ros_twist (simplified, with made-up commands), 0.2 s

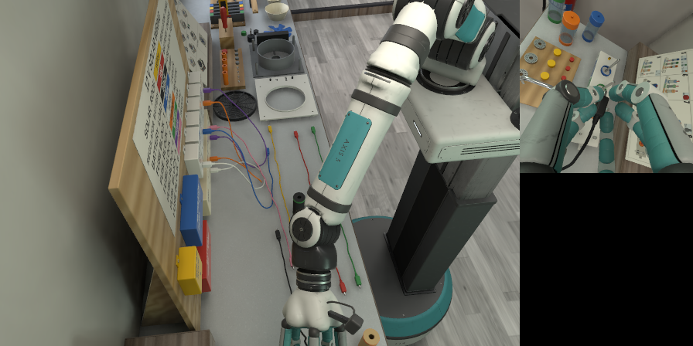R 498 615 336, 12 78 -62, 91 -34 -24, 23, tips 0 -19 147, 18 -6 147, 11 16 147, -11 16 147, -19 -7 147. Base. Camera 561 767 1059, -1 -65 -76, -100 8 -5

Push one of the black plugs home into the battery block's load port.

twist: {linear: {x: 0.001, y: 0.075, z: 0.004}, angular: {x: 0.00, y: 0.00, z: 0.00}}
gripper: {position: 0.019}
thumb: {thumb_x: 0.000, thumb_y: 0.000, thumb_z: 0.000}
index: {index_x: 0.000, index_y: 0.000, index_z: 0.000}
middle: {middle_x: 0.000, middle_y: 0.000, middle_z: 0.000}
ring: {ring_x: 0.000, ring_y: 0.000, ring_z: 0.000}
little: {little_x: 0.000, little_y: 0.000, little_z: 0.000}
cmd_vel: {linear: {x: 0.000, y: 0.000}, angular: {z: 0.00}}
